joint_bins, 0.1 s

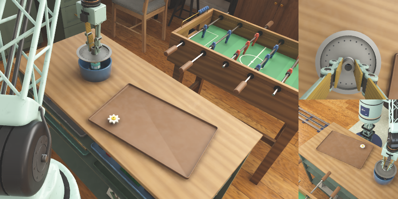R joints -42 55 85 0 41 34, 692 601 162, 0 0 -100, 14 -99 0, 31. Torso joints 227. Camera -12 -365 932, 57 45 -69, 68 -73 8

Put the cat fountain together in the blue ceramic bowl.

128 130 128 128 126 128 1 128
